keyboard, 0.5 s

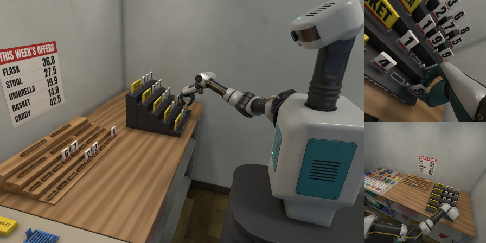R 74 535 1331, 0 96 27, -97 -6 24, 16, tips 15 30 124, 24 62 126, 7 62 126, -10 43 57, -22 41 52. Base. Camera 619, 4 44 89, 100 -9 0

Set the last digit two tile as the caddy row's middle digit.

> a12 r64 s54 k6 q1 l4 z3 thumb 0 1 0 ring 0 -2 7 little 1 -2 6
